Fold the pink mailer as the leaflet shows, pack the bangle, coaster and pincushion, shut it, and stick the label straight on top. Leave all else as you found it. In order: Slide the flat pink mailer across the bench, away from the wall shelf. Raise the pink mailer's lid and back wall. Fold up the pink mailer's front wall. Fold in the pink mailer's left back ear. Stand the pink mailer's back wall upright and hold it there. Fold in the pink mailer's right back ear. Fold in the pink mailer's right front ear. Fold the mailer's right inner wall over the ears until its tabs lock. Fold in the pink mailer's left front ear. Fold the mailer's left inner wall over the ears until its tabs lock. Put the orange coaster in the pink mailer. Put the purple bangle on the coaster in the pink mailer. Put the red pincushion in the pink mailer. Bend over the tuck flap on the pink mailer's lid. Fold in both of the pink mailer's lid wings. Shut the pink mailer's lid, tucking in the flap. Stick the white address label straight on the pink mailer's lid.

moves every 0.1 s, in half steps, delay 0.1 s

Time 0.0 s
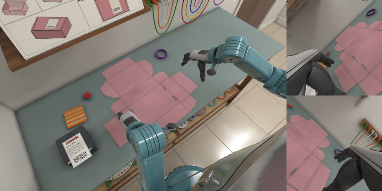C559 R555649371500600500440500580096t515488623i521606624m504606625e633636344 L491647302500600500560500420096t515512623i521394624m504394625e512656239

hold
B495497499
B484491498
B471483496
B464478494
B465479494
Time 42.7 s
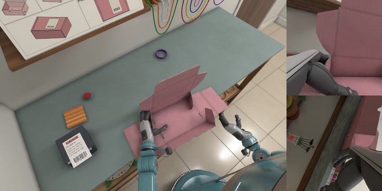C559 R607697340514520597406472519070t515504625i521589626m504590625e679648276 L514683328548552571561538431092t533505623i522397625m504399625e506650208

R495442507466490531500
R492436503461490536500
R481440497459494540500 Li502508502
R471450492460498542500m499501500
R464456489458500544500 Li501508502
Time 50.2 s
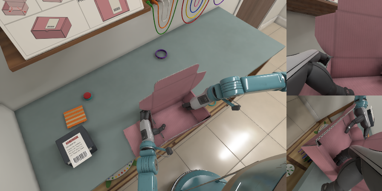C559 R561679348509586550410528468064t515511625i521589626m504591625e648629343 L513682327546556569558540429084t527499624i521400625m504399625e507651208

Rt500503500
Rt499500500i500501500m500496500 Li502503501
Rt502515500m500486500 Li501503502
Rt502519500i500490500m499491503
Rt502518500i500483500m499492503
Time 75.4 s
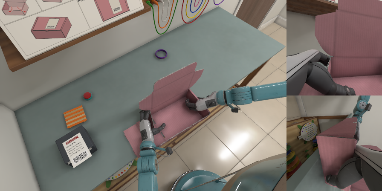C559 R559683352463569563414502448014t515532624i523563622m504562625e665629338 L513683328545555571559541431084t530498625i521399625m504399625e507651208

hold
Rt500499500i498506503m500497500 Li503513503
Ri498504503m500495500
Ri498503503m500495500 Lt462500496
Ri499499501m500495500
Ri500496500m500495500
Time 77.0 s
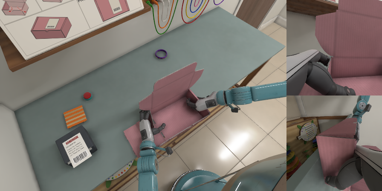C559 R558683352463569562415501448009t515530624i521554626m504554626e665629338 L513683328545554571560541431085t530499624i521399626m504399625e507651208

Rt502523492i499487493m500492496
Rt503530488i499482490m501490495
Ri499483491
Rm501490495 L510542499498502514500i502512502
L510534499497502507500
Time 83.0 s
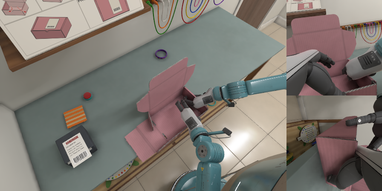C559 R555683355458569559419501441004t513533623i521552625m503552625e661624343 L550670332521574564568536436096t516511623i521399625m504399625e544659215

hold
Lt499493502
Lt499493502
Lt499492502
R504514501 Lt499492502
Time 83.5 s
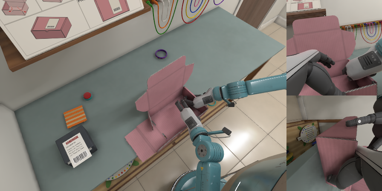C559 R555683355458569559419501441004t513533624i521552625m503552625e661624343 L550670332521574564568536436096t515510624i521399625m504399625e544659215

R505518503 Lt499492502
R505522503505500503500 Lt499492502
R505526503
R505528503t504519494i499489495
R505530503 Lt499493501
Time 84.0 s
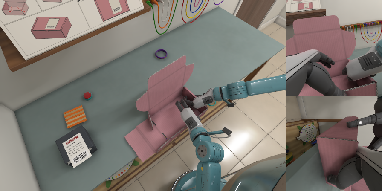C559 R555683355458568559419501441004t513533623i521552625m503552625e661625342 L550670332521574564568536436093t515507624i521399625m504399625e544659215

hold
R507530505
hold
hold
R502516502t502510497i499495498m501497499 L501492480502496498500t499498500i500505500m500506500e485500482
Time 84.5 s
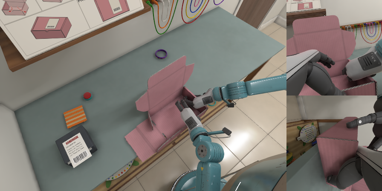C559 R555683355457569559419501441004t513532624i522551624m503552625e661625342 L550670332521574564568536436092t515506624i521399625m504399625e544659215

R500504500t500501500i500499500m500499500 L502486457501494494500t500499500e484500462
R498500500t500499500i500501500m500501500 L494484446501494494500t500502500i500505500e487498451
Rt500499500i500502500m500502500 L480482448501496494500i500505500m500506500e489496449
R498492502t500499500i500502500m500503500 L458476449501498494500t500499500i500501500m500501500e476494449
R500480502t500498500i500503500m500503500 L438474446501500494500t500488502i500506501m500503501
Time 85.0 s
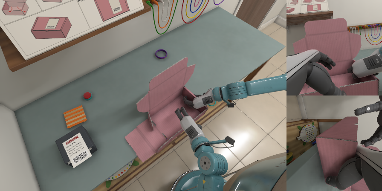C559 R555683355458568560419501441008t513530624i522553625m503553625e661625342 L548666321522572566572534439085t515507625i521407625m504407625e541659206

R500456502489498495500t501492500i500512500m500512500 L428472446499502496500t500499500i500502500m500502500
R502438502476496485500t502488500i500517501m500514500 L424472448499502496500t500498499
R508424499464498477500t502484500i500521501m501518500 L420482461497504494500
R515422492460502473500t501483500i499520500m501517500 L413496474495506493500t500499499
R509434480464506477500t501482500i499519500m501519500 L407504483493506491500t500496500e394458479
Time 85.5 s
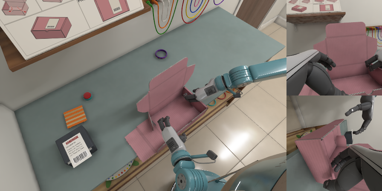C559 R556669354465582546420499440040t514516624i522573626m504571625e660612350 L528660309527571565572530437077t515501624i521409625m504409625e525655193

R498454470473508482500i499515500m500517500 L406510489493506491500t500490501i500507500m500504500e394448483
R476476459480512485500t501493500i500509500 L417516496491508491500t501478501i500514500m500508500
R459490451482514488500t500499500m500506500 L434522503487510492500t500499500i500501500m500501500
R454502450484514490500t500501500 L452536517480512491500i500494500m500497500
R461512457489514492500 L464550527474516490500
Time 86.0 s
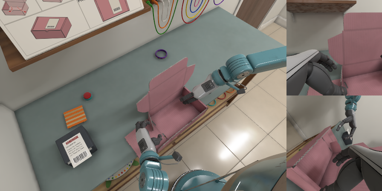C559 R552662344481594529414499448073t515502624i521590625m504590625e652605354 L508664307537575555569518430059t515489625i521416626m504413625e500643190

R474530471493510495500 L472550530475516492500
R486550484 L479542525479514493500
R495570493498502498500 L490526514485508496500
R500582498e490532487
R500572498500500500500
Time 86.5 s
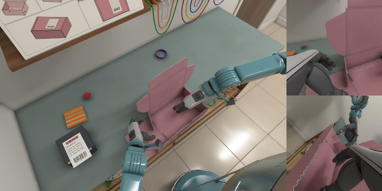C559 R547674338487596525411500454073t515503624i521590625m504591625e643612352 L503674312547580537561500421072t515497625i521410626m504410625e489636202

R500556500
R500542500
R502532500
R502520500
hold
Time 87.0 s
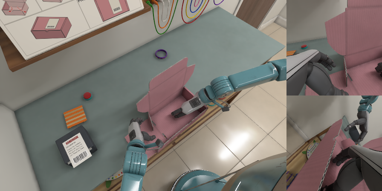C559 R547684338485596525412498453072t515503624i520589625m504591625e642618350 L503674312547580537561501421072t515497625i521410626m504410625e489636202

R503518504i501503500
hold
Ri502504500
hold
Rt501501500i502504500
Ri502505500 L499500504
hold
Ri502505500
Ri502506500
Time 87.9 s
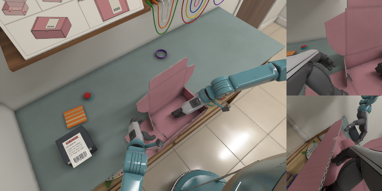C559 R547684338485596525412498453072t515503624i521589625m504591625e642618350 L503674312547580537561501421072t515497625i521410626m504410625e489637202

Rt500501500
Ri503506500
L512502498500496498500
Ri503506500 L535504493497490496500
Ri502507500 L556506496498486498500
L565504503500486502500
Rt500501501 L567504517503484506500
